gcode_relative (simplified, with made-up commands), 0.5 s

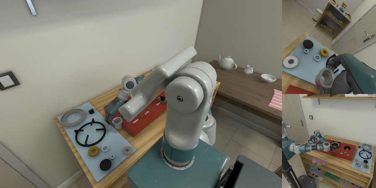R 453 -82 976, 0 1 -100, 16 99 1, 49, tips 15 14 124, 23 78 125, 6 78 125, -10 41 58, -21 40 53. Base. Camera -24 183 1558, 57 -55 -61, -71 -70 -4

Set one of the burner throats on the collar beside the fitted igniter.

G91 G1 X65.0 Y-92.9 Z18.3 A-0.1 B-0.1 C2.6 S34.5
M100 (ring) 0.1 0.8 -1.5
M100 (little) -0.4 1.3 -1.2
